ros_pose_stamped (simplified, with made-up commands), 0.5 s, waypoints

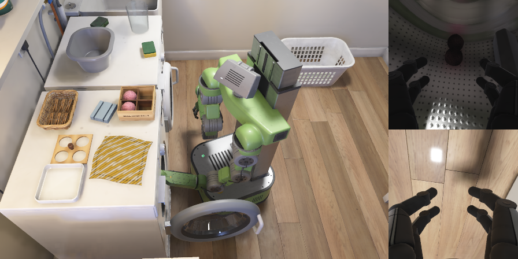R 9 -482 209, -1 -3 -100, 99 -17 0, 50, tips 18 -33 146, 18 33 147, -18 33 147, -18 -33 146. L 662 0 332, 75 -19 -64, -25 -97 -1, 86, tips 18 51 147, 18 -51 147, -18 -51 146, -18 51 147. Base. Camera 584 843 1914, -22 -57 -79, -93 36 0
right_pose: {position: {x: 0.0092, y: -0.4818, z: 0.2090}, orientation: {x: 0.765, y: 0.644, z: -0.012, w: 0.010}}
right_gripper: {position: 0.0504}
right_thumb: {thumb_x: 0.0184, thumb_y: -0.0335, thumb_z: 0.1464}
right_index: {index_x: 0.0184, index_y: 0.0329, index_z: 0.1469}
right_middle: {middle_x: -0.0184, middle_y: 0.0329, middle_z: 0.1469}
right_ring: {ring_x: -0.0184, ring_y: -0.0328, ring_z: 0.1463}
left_pose: {position: {x: 0.6619, y: 0.0001, z: 0.3322}, orientation: {x: 0.897, y: -0.113, z: 0.424, w: 0.050}}
left_gripper: {position: 0.0859}
left_thumb: {thumb_x: 0.0184, thumb_y: 0.0510, thumb_z: 0.1466}
left_index: {index_x: 0.0184, index_y: -0.0509, index_z: 0.1467}
left_middle: {middle_x: -0.0184, middle_y: -0.0510, middle_z: 0.1463}
left_ring: {ring_x: -0.0184, ring_y: 0.0509, ring_z: 0.1468}
base: {forward: 0.0000, left: 0.0000, turn_left: 0.000}

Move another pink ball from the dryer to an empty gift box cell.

right_pose: {position: {x: 0.0092, y: -0.4817, z: 0.2092}, orientation: {x: 0.765, y: 0.644, z: -0.011, w: 0.010}}
right_gripper: {position: 0.0506}
right_index: {index_x: 0.0184, index_y: 0.0332, index_z: 0.1470}
right_middle: {middle_x: -0.0184, middle_y: 0.0333, middle_z: 0.1470}
right_ring: {ring_x: -0.0184, ring_y: -0.0335, ring_z: 0.1470}
left_pose: {position: {x: 0.7322, y: -0.0175, z: 0.3058}, orientation: {x: 0.886, y: -0.150, z: 0.433, w: 0.072}}
left_gripper: {position: 0.0862}
left_thumb: {thumb_x: 0.0184, thumb_y: 0.0506, thumb_z: 0.1466}
left_index: {index_x: 0.0184, index_y: -0.0503, index_z: 0.1466}
left_middle: {middle_x: -0.0184, middle_y: -0.0513, middle_z: 0.1462}
left_ring: {ring_x: -0.0184, ring_y: 0.0504, ring_z: 0.1467}
